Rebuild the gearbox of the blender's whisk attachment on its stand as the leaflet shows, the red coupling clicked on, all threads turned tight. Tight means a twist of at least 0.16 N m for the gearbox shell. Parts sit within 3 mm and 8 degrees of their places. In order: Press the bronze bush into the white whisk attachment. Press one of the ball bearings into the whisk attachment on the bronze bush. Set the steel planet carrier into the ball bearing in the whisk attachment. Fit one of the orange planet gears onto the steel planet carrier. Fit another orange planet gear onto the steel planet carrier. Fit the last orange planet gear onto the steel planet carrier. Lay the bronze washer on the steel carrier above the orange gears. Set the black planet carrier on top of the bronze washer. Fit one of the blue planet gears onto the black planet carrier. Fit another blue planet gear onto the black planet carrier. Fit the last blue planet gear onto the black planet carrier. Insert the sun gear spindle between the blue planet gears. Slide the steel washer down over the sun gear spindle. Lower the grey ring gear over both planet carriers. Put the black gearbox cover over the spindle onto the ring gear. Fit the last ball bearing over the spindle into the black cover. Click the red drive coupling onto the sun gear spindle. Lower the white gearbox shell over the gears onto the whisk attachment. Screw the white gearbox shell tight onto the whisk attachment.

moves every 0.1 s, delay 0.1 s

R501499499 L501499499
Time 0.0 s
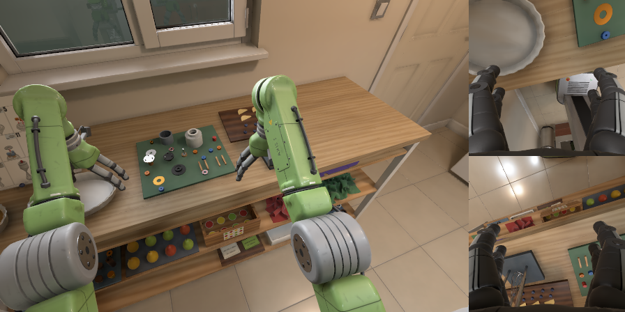C546 R523624357500600500400500494126t518426647i518574647m482574647r482426647e540589287 L404624347500600500600500505126t518574647i518426647m482426647r482574647e434585280 E496546

E510500
E535500
E568500
E593500
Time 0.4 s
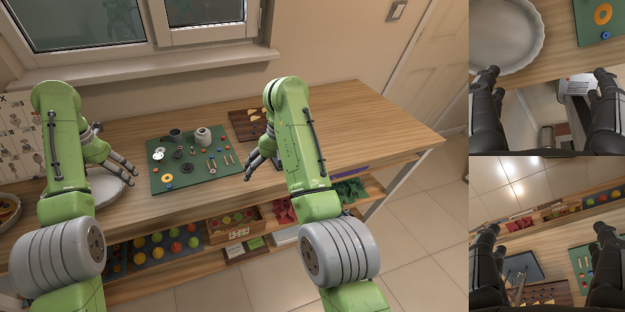C546 R533624355500600500400500502126t518426647i518574647m482574647r482426647e544589283 L414624355500600500600500497126t518574647i518426647m482426647r482574647e438585285 E501546

E601500
E589500
E558500
hold
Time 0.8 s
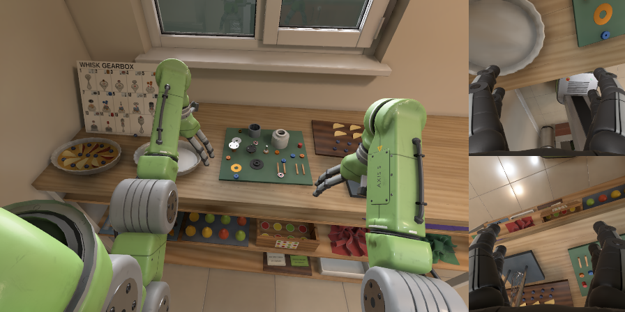C546 R583624330500600500410500544126t518426647i518574647m482574647r482426647e563589260 L474624379500600500590500456126t518574647i518426647m482426647r482574647e467585306 E526546

hold
hold
hold
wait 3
R500495499e500497501 L500495499e500496501
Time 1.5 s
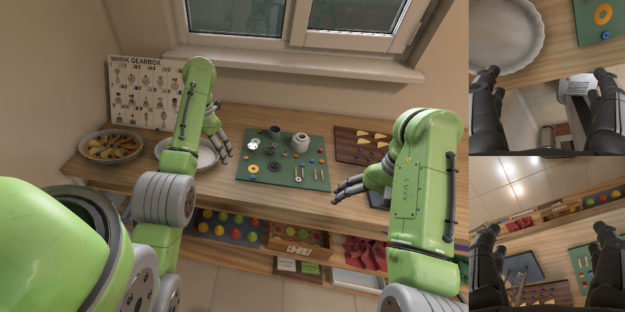C546 R586624327500600500412500547126t518426647i518574647m482574647r482426647e564589258 L480624380500600500588500452126t518574647i518426647m482426647r482574647e470585308 E528546

R500488499e500489501 L500487499e500488501
R500480498e500481501 L500479498e500481501
R500475498e501476501 L500474498e500477501
R500473498e501474502 L500472498e501475502
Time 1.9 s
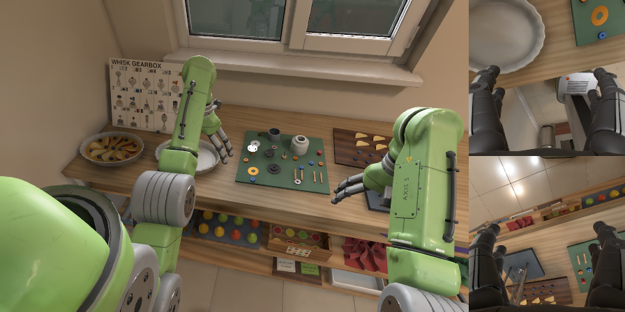C546 R586623326500600500412500547126t518426647i518574647m482574647r482426647e564588258 L480623380500600500588500452126t518574647i518426647m482426647r482574647e470585307 E528546

R500474498e501475502 L500474499e501475502
R500479499e501480501 L500480499e500479501
R500486499e500486501 L500486498e500485500
hold
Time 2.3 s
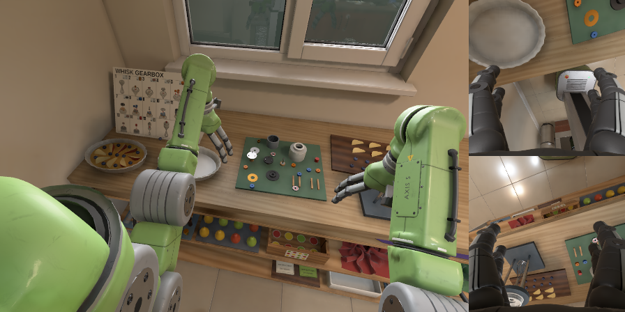C546 R586622327500600500412500547126t518426647i518574647m482574647r482426647e564587258 L480622380500600500588500452126t518574647i518426647m482426647r482574647e470584308 E528546

hold
hold
hold
L500499499
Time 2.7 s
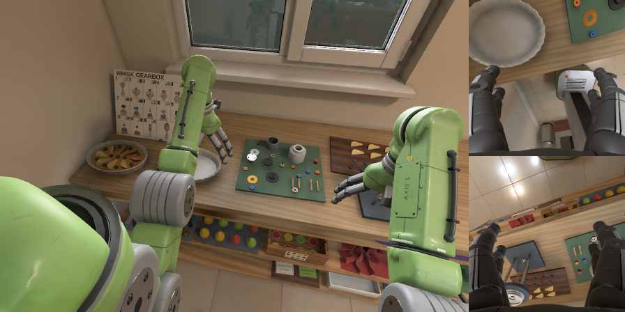C546 R586623326500600500412500547126t518426647i518574647m482574647r482426647e564588258 L480623380500600500588500452126t518574647i518426647m482426647r482574647e470584307 E528546

R503499498500501500500 L500499499500502500500
R511500495500503500500 L499499498500508500500
R522502492500506500500 L498500498500516500500
R533503489500509500500 L497501498500525500500
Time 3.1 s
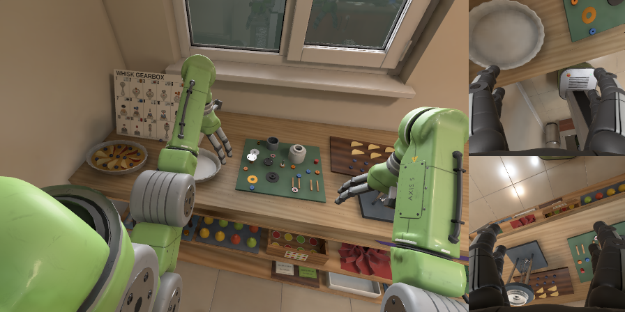C546 R590623325500600500414500550126t518426647i518574647m482574647r482426647e565588258 L480623380500600500583500445126t518574647i518426647m482426647r482574647e470584307 E528546

R541503486501511500500 L496501498500531500500
R545503482501512500500 L495501498500534501500
R545504478500512500500 L494501498500536501500
R543504475500513499500 L494501498500536500500
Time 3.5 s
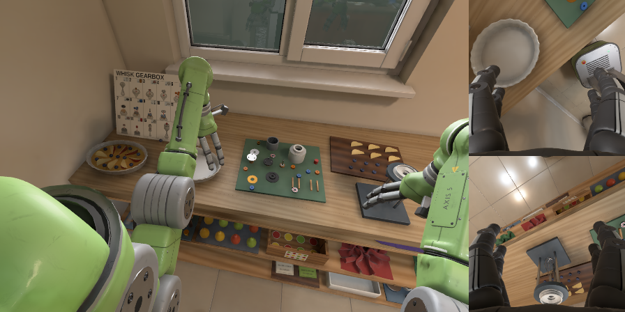C546 R610625318499600500425499566126t518426647i518574647m482574647r482426647e573590255 L477624380499600500542500409126t518574647i518426647m482426647r482574647e469588308 E528546

R542504472500513499500 L494502497500536500500
R540504468500513500500 L494501497500536501500
R537503466500513500500 L494501498500536501500
R534504463500513499500 L494502498500537501500
